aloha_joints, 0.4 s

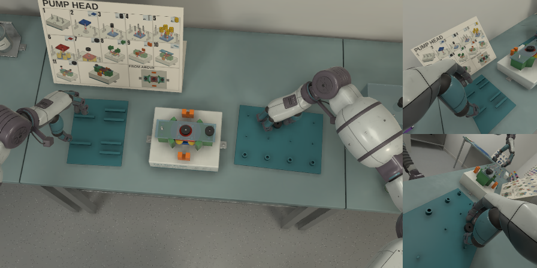R joints 124 47 -87 84 123 -77 -70, 778 -189 29, 0 1 -100, -23 97 0, 36, tips 21 29 153, 34 86 155, 9 86 155. L joints -8 99 54 111 101 -59 18, 680 411 155, -5 -20 -98, -97 24 0, 66, tips 21 -14 154, 34 -101 155, 9 -101 155. Torso joints 291. Base. Camera 250 21 1437, 32 2 -95, 8 -100 1
[-0.141, 1.726, 0.949, 1.936, 1.756, -1.028, 0.316, 0.56, 0.021, -0.014, 0.154, 0.034, -0.101, 0.155, 0.009, -0.101, 0.155, 2.162, 0.817, -1.516, 1.467, 2.149, -1.344, -1.217, 0.31, 0.021, 0.029, 0.153, 0.034, 0.086, 0.155, 0.009, 0.086, 0.155, 0.291, 0.000, 0.000, 0.000]

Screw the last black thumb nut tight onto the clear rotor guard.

[-0.142, 1.726, 0.949, 1.936, 1.756, -1.028, 0.316, 0.56, 0.021, -0.014, 0.154, 0.034, -0.102, 0.155, 0.009, -0.101, 0.155, 2.162, 0.817, -1.515, 1.466, 2.148, -1.343, -1.218, 0.23, 0.022, 0.034, 0.153, 0.034, 0.081, 0.155, 0.009, 0.081, 0.155, 0.291, 0.000, 0.000, 0.000]
